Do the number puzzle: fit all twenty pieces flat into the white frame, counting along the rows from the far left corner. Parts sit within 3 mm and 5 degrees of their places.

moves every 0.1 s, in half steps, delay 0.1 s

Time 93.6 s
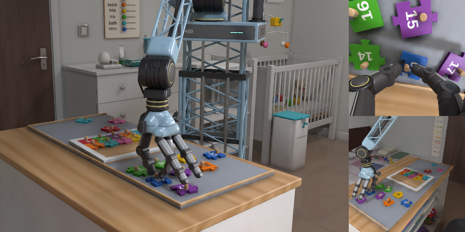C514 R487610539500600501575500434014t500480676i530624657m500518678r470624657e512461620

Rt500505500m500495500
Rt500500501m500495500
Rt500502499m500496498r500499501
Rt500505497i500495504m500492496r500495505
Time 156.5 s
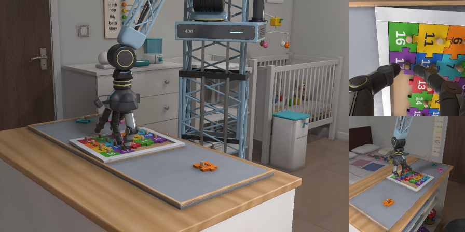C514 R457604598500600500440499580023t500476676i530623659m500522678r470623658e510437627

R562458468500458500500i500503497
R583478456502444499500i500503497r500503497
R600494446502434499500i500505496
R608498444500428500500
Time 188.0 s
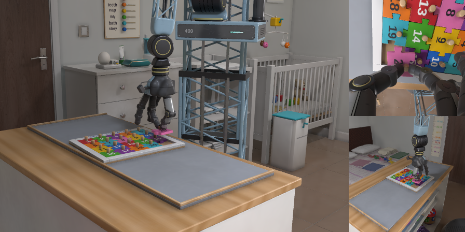C514 R489599627500600500436500576006t500483675i530594677m500512678r470594676e504416640

R505520493e492518491
R500508500e486508499
R500502500500500500500e489502501
Re495500503
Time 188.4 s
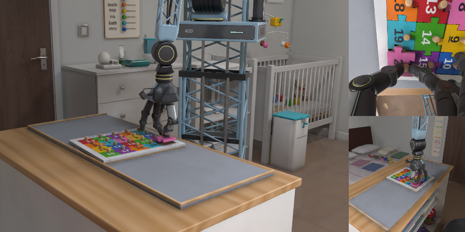C514 R491604624500600500441500580006t500483675i530594677m500512678r470594676e506420637

hold
hold
R500506500500502500500
R500512500
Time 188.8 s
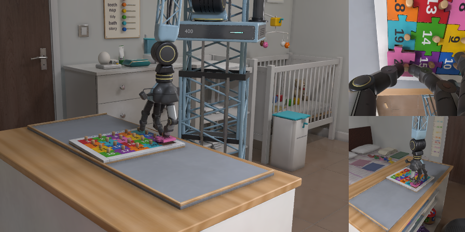C514 R491604624500600500441500580006t500483675i530594677m500512678r470594676e505420637

R500514500
R500512500
R500510500
R500508500
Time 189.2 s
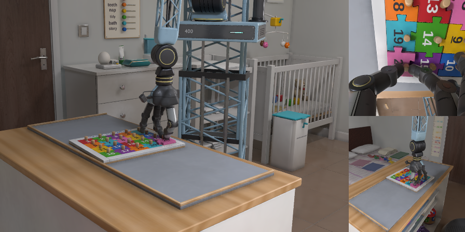C514 R491606624500600500441500581006t500483675i530594677m500512678r470594676e504422636

R500506500
R500504500
hold
hold
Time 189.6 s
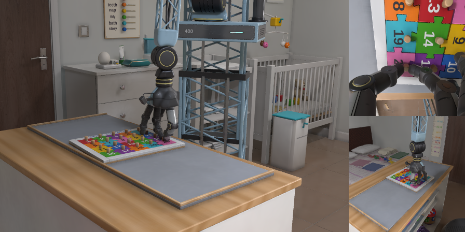C514 R491608624500600500441500581006t500483675i530594677m500512678r470594676e503423636

hold
R499502503t500504499m500495498
Rt500501500m500499500
Rt500499500m500501500
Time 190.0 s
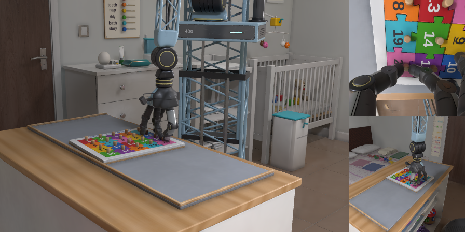C514 R491608624500600500441500581007t500483675i530594677m500513678r470594676e502424636

R500498500
Rt500499500m500501500
R500494500t500498500i500502499m500501500r500502499
R500482500t500494500i500506497m500506500r500506498
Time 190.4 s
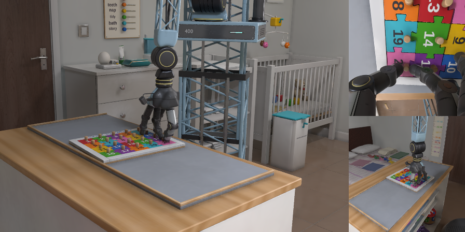C514 R491608624500600500441500581010t500481676i530594677m500515678r470594676e502424636

R497466499t500498500i500512494m500503500r500512494
R489452497t500496500i500517490m500505500r500518490
R475442496t500494500i500518489m500506500r500518488e537456516
R452434492t500491500i500516489m500509500r500516489e534454520
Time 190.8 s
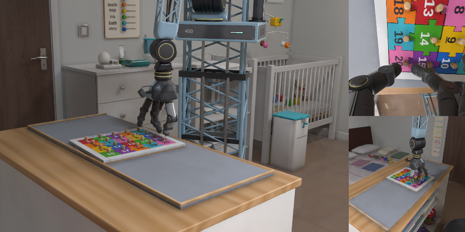C514 R489600624500600500441500581019t500477676i530609669m500519678r470609668e507418638

R432428492t500489500i500511491m500511500r500511492e528458521
R415426488t500488500i500506494m500512500r500507495e522462522
R405424487t500487500i500504496m500512500r500504497e512468521
R403426486503502501500t500487500m500512500e504474519
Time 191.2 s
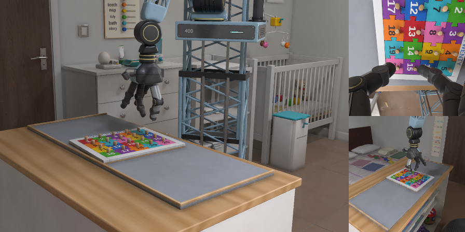C514 R474585622500600500441500581043t500465676i530619662m500532678r470624658e512409643

R403430483t500488500i500505496m500512500e496480518
R410440486t500488500i500505496m500512500e490488515
R421450489t500488500i500505496m500512500e488492511
R443462493t500487500m500511500e490494506
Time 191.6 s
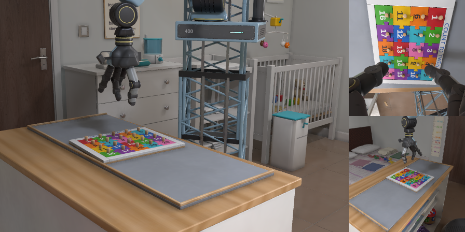C514 R455571619500600501442499582072t500451676i530623659m500546678r470625657e511404647

R463476495t500487500m500511500e493498504
R482490496t500487500m500511500e497500502
Rt500488500i500502498m500512500e500502500
R500500500t500488500m500512500
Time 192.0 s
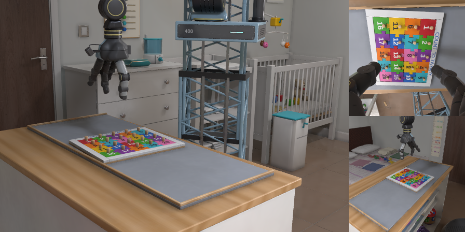C514 R448566618500600501442499582100t500436676i530623658m500560679r470625657e509403648

Rt500488500m500512500
Rt500487500m500511500
Rt500488499m500511499
Rt500490500m500511499
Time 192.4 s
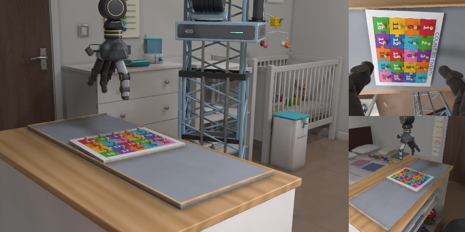C514 R448566618500600501442499582129t500422676i530623659m500575679r470625657e509404648

Rt500491500m500511499
Rt500491500m500511500
hold
Rt500495500
